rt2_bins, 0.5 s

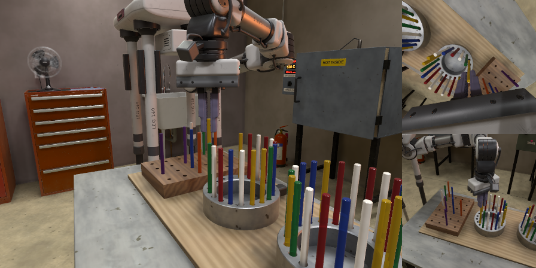R 748 -235 184, 0 0 -100, -62 -79 0, 7. Base. Camera 1190 -480 289, -86 45 -23, 46 89 -2

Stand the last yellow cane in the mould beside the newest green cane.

0 128 128 122 128 128 128 254 128 128 128
